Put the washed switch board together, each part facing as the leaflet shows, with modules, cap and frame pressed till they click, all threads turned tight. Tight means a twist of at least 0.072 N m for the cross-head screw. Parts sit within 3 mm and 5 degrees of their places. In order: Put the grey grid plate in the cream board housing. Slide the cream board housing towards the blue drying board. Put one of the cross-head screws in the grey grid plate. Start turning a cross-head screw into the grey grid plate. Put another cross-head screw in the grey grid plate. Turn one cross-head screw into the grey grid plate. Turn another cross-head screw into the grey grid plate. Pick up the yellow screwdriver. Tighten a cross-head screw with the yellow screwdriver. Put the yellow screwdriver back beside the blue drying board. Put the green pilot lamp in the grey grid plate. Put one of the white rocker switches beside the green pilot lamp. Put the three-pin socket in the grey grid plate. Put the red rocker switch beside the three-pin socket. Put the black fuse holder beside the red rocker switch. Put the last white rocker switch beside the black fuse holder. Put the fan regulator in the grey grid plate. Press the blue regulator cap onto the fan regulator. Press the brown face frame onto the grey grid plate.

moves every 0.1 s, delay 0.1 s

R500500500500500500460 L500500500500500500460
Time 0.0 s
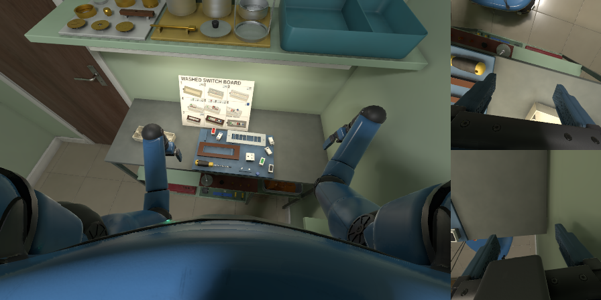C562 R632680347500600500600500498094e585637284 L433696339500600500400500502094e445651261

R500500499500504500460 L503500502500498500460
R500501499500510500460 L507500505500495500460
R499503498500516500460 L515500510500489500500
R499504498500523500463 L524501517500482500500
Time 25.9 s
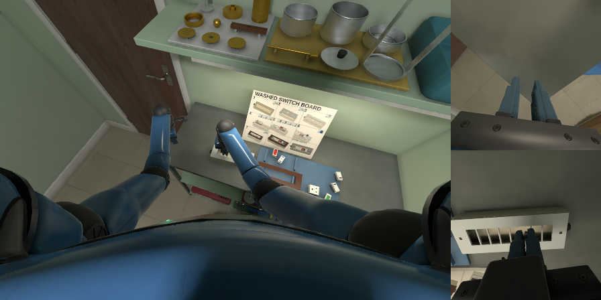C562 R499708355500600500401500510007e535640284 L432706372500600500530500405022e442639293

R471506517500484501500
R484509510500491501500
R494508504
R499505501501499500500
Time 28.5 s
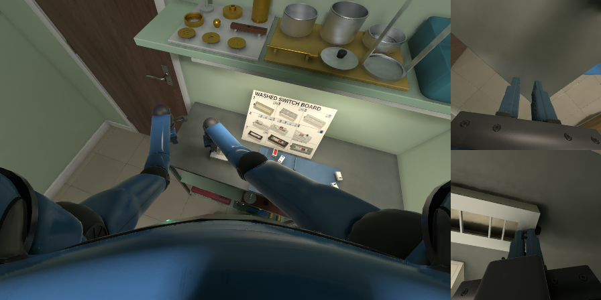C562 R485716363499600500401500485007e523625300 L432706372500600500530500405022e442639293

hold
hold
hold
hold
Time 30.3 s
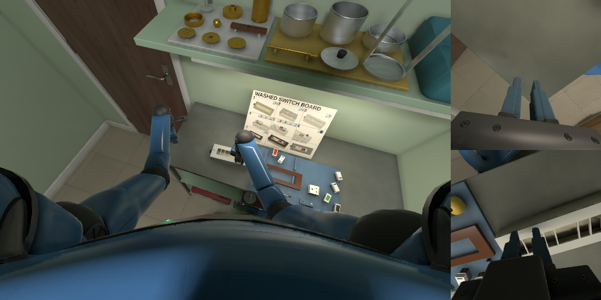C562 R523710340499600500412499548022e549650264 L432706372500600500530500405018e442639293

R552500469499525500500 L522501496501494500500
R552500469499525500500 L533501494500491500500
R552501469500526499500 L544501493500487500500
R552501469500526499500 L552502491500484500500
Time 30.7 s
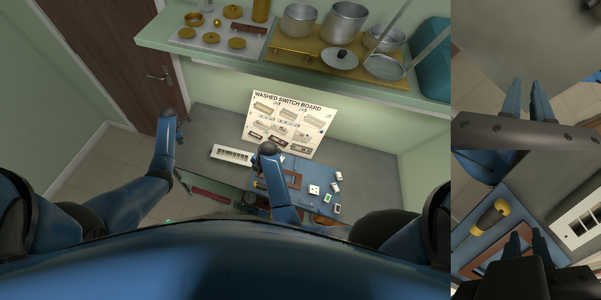C562 R546710327499600500437499578022e555652247 L441706370500600500539500408018e445640291

R551501469499526499500 L555503490500483500500
R551501469499526499500 L555503490500483499500
R552500469500525499500 L552503491500484499500
R552500469500525499500 L547502493500485500500
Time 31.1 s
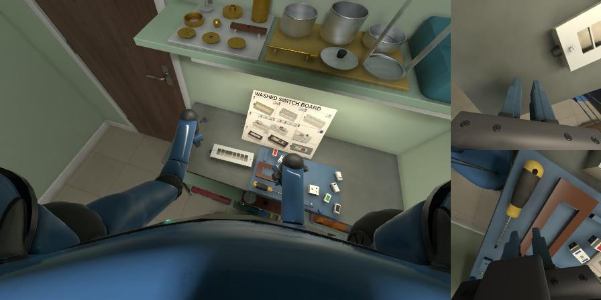C562 R568710313499600500472499596022e554652235 L465707366500600500561500421018e453642287

R551501469499526499500 L538502494500488500500
R551501470499526499500 L530504495500491499500
R548501471499524499500 L519506497500494499500
R544501474499522499500 L509506498500497500500
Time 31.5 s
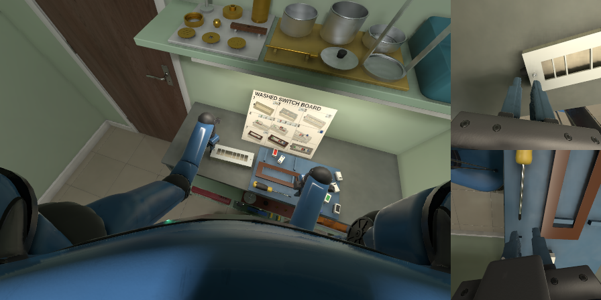C562 R591710300499600501511499599022e548651232 L483709363500600500575501434018e460641287

R536504478499518499500 L503504499
R527508484500513499500
R517510491500508499500
R508510496
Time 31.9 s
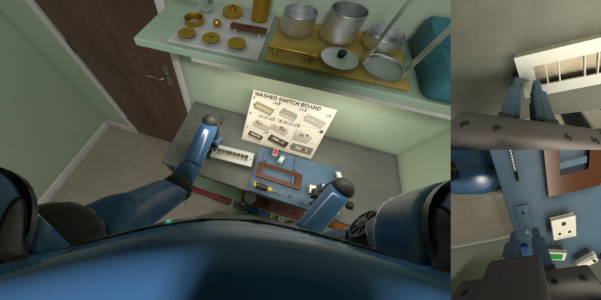C562 R606712290500600501537499593022e547652236 L485711363499600500577501436018e461641287

R502507498 L500500500
hold
hold
R500503501 L500506500500499499500
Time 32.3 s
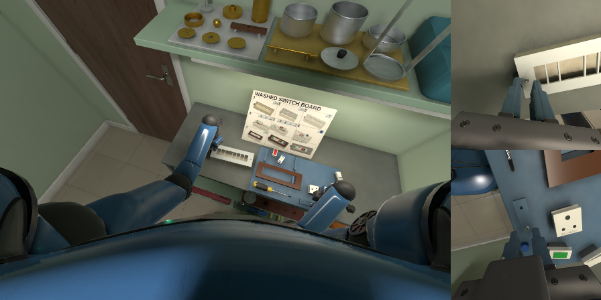C562 R608715289500600500540500592022e548652237 L485711363500600500577501436018e461641287

R501508501 L500512500
R501512501 L500512500
R501514501500501500500 L500510500
R500511501 L500506499
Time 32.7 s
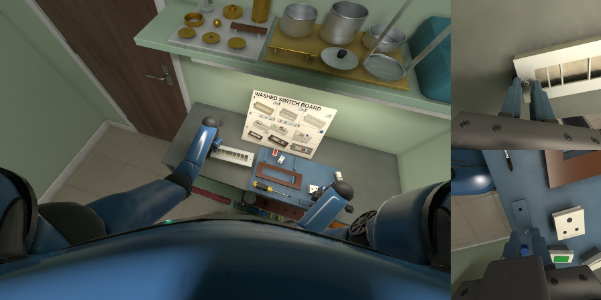C562 R609719290500600500540500592022e549652238 L485715363500600500577500436018e461641288

R500507500
hold
hold
hold
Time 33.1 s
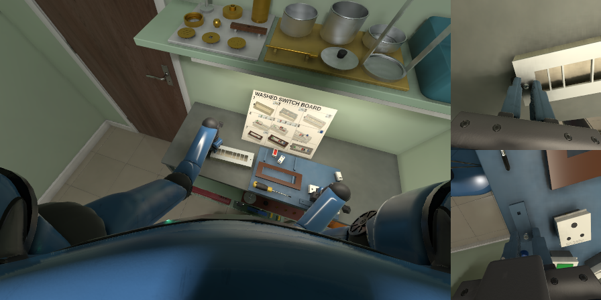C562 R609722290500600500540500591022e549652238 L485716363500600500577500436018e461641288

hold
R500500500500500500478 L500500500500500500482
L501500501
hold
L500500500
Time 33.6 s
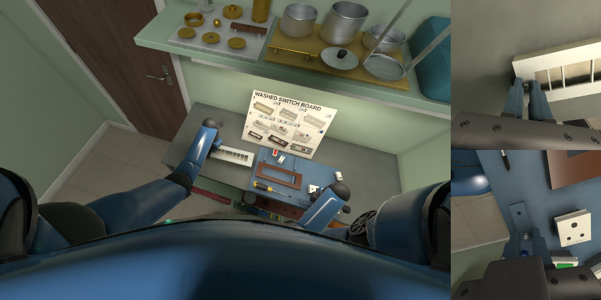C562 R609722290500600500540500591011e549652238 L485716363500600500577500436008e461641288

hold
hold
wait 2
R500493500
R499484501500499500500
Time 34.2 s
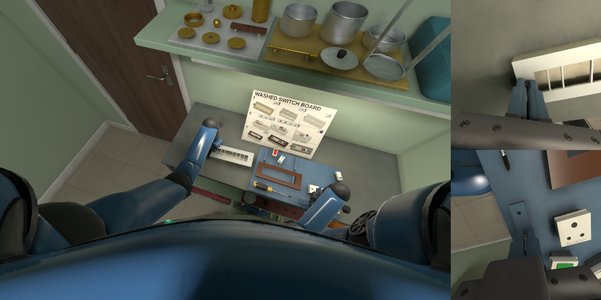C562 R609722290500600500540500591007e549652238 L485716363500600500577500436007e461641288

R495472504500496500500
R488465509500491500500
R472474522499481501500
R457489534499471501500
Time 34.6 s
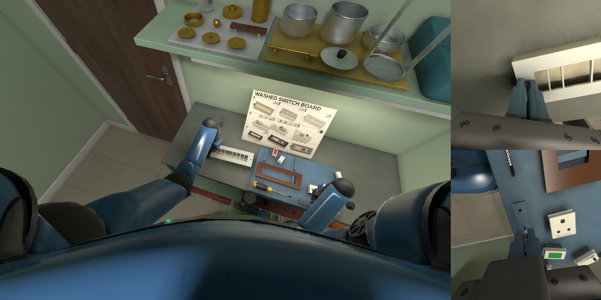C562 R606711292501600500534499594007e548652237 L485716363500600500577500436007e461641288

R452497540500466500500
R450499540501465501500
R450500540500465501500
R450500541500465501500
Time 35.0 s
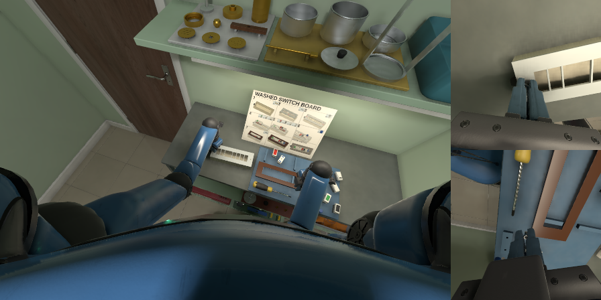C562 R586708308501600500487501599007e552652236 L485716363500600500577500436007e461641288

R450501541500465501500
R450501540500464501500
R450500540501465501500
R451500540501465501500
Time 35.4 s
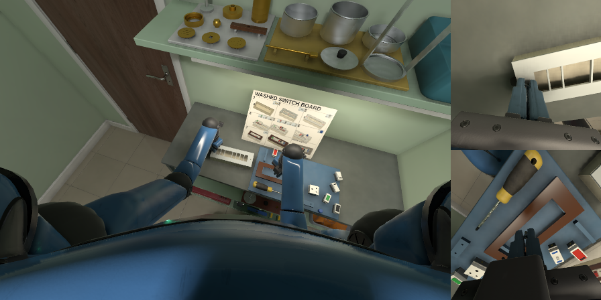C562 R565708326501600499437501578007e556652247 L485716363500600500577500436007e461641288

R453500538500467501500
R456500535500470501500
R464503529500475501500
R473507522500481501500
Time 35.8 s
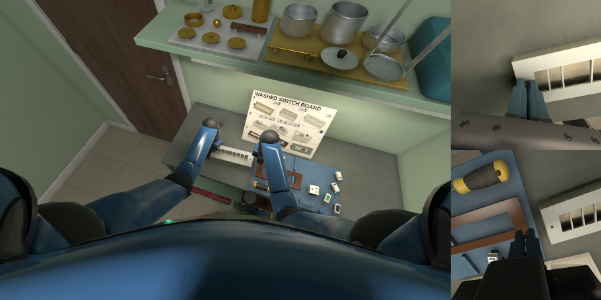C562 R544708342501600500408501539007e553650263 L485716363500600500577500436007e461641288

R485510512500489501500
R494509505501495500500
R498506501
R500502500
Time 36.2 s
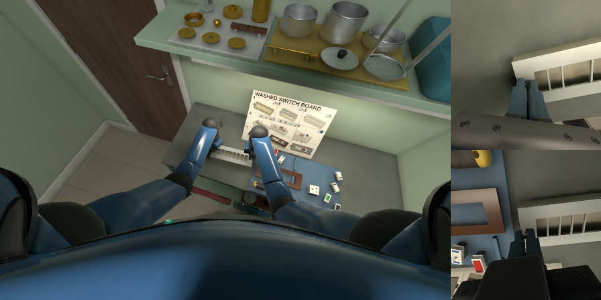C562 R537712348500600500402500520007e551648270 L485716363500600500577500436007e461641288

hold
hold
R499502500
R498505500
